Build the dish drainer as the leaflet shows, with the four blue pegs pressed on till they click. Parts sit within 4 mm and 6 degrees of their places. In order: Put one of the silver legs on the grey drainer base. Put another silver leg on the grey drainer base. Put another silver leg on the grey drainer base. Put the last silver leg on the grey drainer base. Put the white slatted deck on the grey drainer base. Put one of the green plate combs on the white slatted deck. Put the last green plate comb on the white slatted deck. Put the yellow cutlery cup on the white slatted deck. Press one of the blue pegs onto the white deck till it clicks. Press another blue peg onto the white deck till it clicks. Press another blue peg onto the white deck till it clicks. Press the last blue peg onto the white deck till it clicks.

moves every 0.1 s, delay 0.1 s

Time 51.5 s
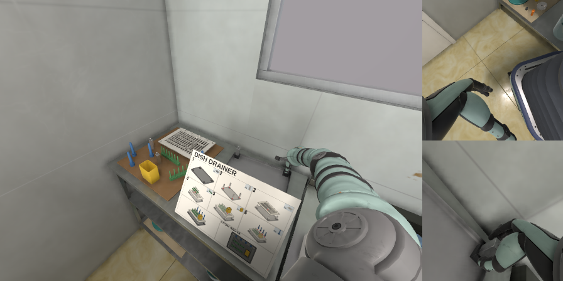C536 R605663413498600502551499586039t513514605i518565606m503565605e579580331 L430742208564573476562432460080t513510603i518411604m503410605e440630183 E466535

hold
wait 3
R499485499
R497472499e511462505
R490463494e514449504
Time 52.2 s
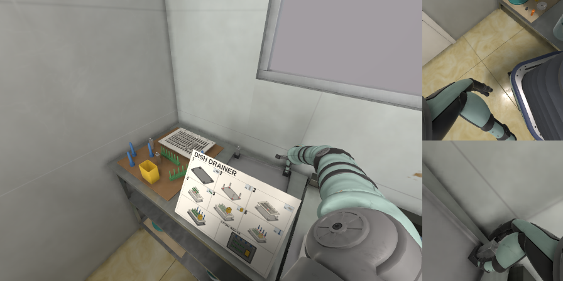C536 R605658413499600502551499586040t513513605i518566606m503565605e582572332 L429742208564573476562432460080t513510603i518411604m503410605e440630183 E466535

R481459488
R468465483
R458473479
R453477478
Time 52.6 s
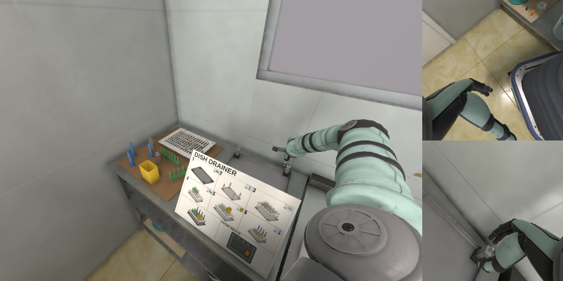C536 R592644407499600503551498586040t513513605i518566606m503565605e589552330 L430742208564573476562432460080t513510603i518411604m503410605e440630183 E466535

R451479479
R451480479
R451479479
R452479478
